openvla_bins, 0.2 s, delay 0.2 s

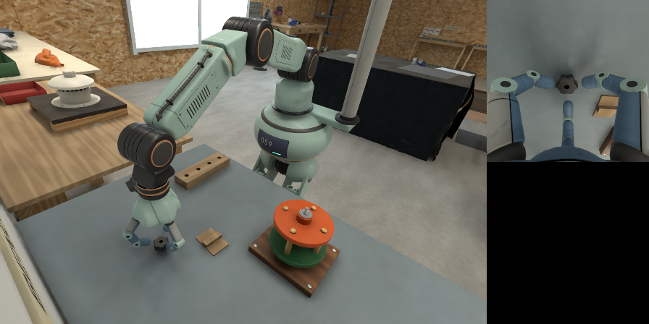R -189 182 582, -8 83 55, 93 -14 35, 46, tips 0 -31 132, 27 15 133, -26 16 133. Base. Camera 1312, 9 -83 -55

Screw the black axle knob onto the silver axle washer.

128 130 129 128 128 128 57 128 132 128 128 128 128 128 128 128 128 128 128
